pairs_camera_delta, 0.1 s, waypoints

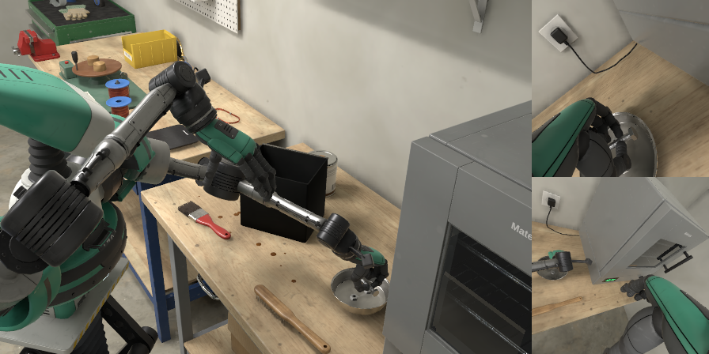R -51 14 1046, 0 85 52, 97 12 -19, 96, tips 15 -12 123, 21 106 124, 4 106 125, -13 107 122, -28 104 102. L 251 272 1388, 3 89 46, -87 25 -43, 0, tips 18 -35 106, 19 -54 108, 7 -43 68, -10 -40 60, -21 -39 55. Camera 1014, 0 -85 -52

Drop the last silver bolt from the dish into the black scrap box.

R: position x=+0 y=+0 z=+0 | L: position x=+0 y=-26 z=-16 rotation rx=+0.0 ry=-0.1 rz=+0.1 grip=+1 thumb thumb_x=+1 thumb_y=-4 thumb_z=-2 index index_x=+1 index_y=+5 index_z=-2 middle middle_x=+0 middle_y=+0 middle_z=-3 ring ring_x=+0 ring_y=-1 ring_z=-3 little little_x=+0 little_y=-1 little_z=-2
